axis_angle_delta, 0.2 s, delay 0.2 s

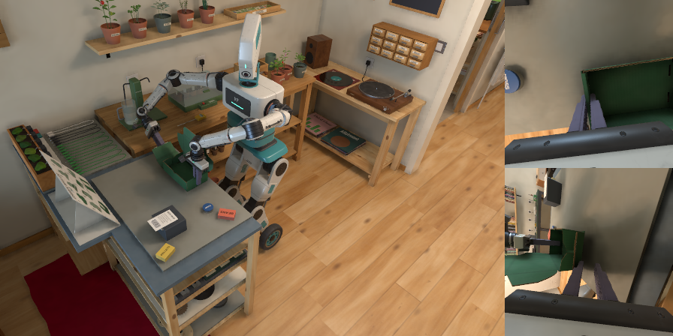R 484 -235 62, -2 81 -59, 1 -59 -81, 27. L 485 82 44, 0 -8 -100, 4 -100 8, 8. Base. Camera 1265 1284 1307, -54 -55 -63, -74 67 5

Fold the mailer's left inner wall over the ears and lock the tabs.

right position: 0.7 5.1 2.2; rotation: 1.00 -0.02 0.06 2.0; gripper: 6.4
left position: -0.1 -0.5 0.0; rotation: 0.99 0.02 -0.16 5.4; gripper: 0.0
base: 0.0 0.0 0.0
